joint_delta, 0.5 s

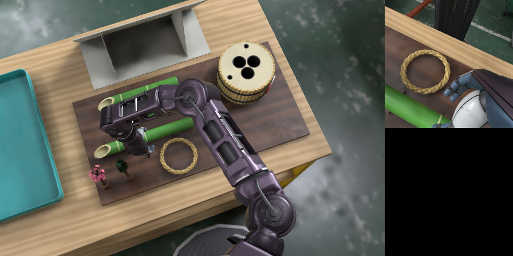R joints 88 39 -124 76 109 -75 -96, 458 -276 85, 5 -52 -86, -65 63 -42, 44, tips 13 11 105, 20 68 105, 6 68 105, -8 34 55, -18 33 50. Torso joints 668. Base. Camera 174 10 1354, 13 -28 -95, -89 -45 1

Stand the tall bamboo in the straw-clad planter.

R427488512398493524426501t500500500i500500499m500499501r500500500l500501500 B500500500
